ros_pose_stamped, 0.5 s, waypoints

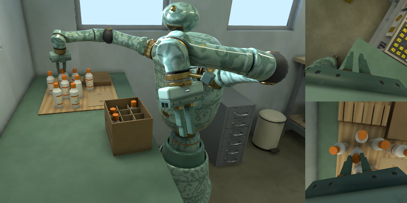R 541 -575 162, 1 -24 -97, -100 -6 0, 25. L 457 486 294, -1 35 -94, 100 0 -1, 16. Base. Camera 819 862 617, -50 -75 -43, -84 54 4
right_pose: {position: {x: 0.5407, y: -0.5754, z: 0.1622}, orientation: {x: 0.721, y: -0.682, z: 0.086, w: 0.082}}
right_gripper: {position: 0.0245}
left_pose: {position: {x: 0.4572, y: 0.4863, z: 0.2942}, orientation: {x: -0.697, y: -0.695, z: -0.121, w: 0.130}}
left_gripper: {position: 0.0161}
base: {forward: 0.0000, left: 0.0000, turn_left: 0.000}

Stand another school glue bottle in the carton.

right_pose: {position: {x: 0.5366, y: -0.5552, z: 0.3182}, orientation: {x: 0.737, y: -0.665, z: 0.089, w: 0.080}}
right_gripper: {position: 0.0000}
left_pose: {position: {x: 0.4569, y: 0.4868, z: 0.2942}, orientation: {x: -0.697, y: -0.695, z: -0.121, w: 0.130}}
base: {forward: 0.0000, left: 0.0002, turn_left: 0.000}
